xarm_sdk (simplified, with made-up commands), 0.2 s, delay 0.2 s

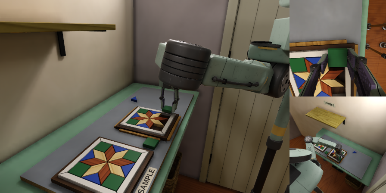R 557 -64 825, 0 -1 -100, -100 6 0, 44. Base. Camera 371 670 1164, 36 -86 -37, -92 -39 2
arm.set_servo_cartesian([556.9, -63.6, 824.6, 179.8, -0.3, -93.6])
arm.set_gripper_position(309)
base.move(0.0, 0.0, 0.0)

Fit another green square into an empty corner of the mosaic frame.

arm.set_servo_cartesian([561.5, -35.7, 820.9, 179.8, 0.0, -89.7])
arm.set_gripper_position(257)
